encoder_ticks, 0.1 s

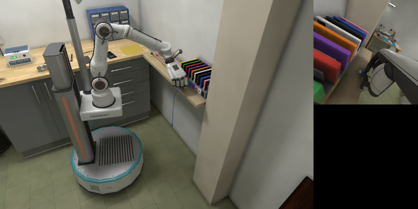R joints -3 7 112 -65 62 91, 621 -99 916, 17 0 -99, 27 -96 5, 1, tips 25 51 154, 26 83 156, 9 64 90, -15 60 80, -31 60 73. Torso joints 394. Base. Camera 232 -1282 1728, 14 78 -61, 98 -18 -1
2014,2131,3322,1307,2751,3084,1,25,51,154,26,83,156,9,64,90,-15,60,80,-31,60,73,394,0,0,2048

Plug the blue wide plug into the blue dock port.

2014,2133,3340,1304,2722,3112,0,25,60,150,27,76,152,9,64,90,-15,61,80,-30,59,73,394,0,0,2048
